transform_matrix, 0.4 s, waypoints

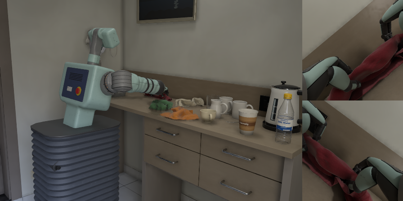R 765 64 861, 49 20 -85, 87 0 50, 3, tips 13 27 104, 18 43 104, 5 42 108. L 765 200 863, 46 -16 -87, -88 1 -47, 1, tips 12 -26 105, 18 -38 104, 3 -41 106. Base. Camera -797 -1386 1259, 68 70 -20, 72 -70 2
right matrix: -0.100 0.867 0.488 0.765 0.979 -0.001 0.202 0.064 0.175 0.498 -0.849 0.861; gripper: 0.003; thumb: 0.013 0.027 0.104; index: 0.018 0.043 0.104; middle: 0.005 0.042 0.108
left matrix: -0.079 -0.884 0.460 0.765 -0.988 0.007 -0.157 0.200 0.135 -0.467 -0.874 0.863; gripper: 0.001; thumb: 0.012 -0.026 0.105; index: 0.018 -0.038 0.104; middle: 0.003 -0.041 0.106
base: 0.000 0.000 0.000

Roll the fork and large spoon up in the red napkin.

right matrix: -0.098 0.867 0.489 0.765 0.979 -0.003 0.202 0.065 0.176 0.498 -0.849 0.861; gripper: 0.049; thumb: 0.013 0.002 0.104; index: 0.017 0.076 0.105; middle: 0.001 0.075 0.105
left matrix: -0.079 -0.885 0.460 0.765 -0.988 0.007 -0.157 0.199 0.136 -0.466 -0.874 0.862; gripper: 0.046; thumb: 0.013 -0.003 0.105; index: 0.017 -0.076 0.106; middle: 0.003 -0.075 0.107
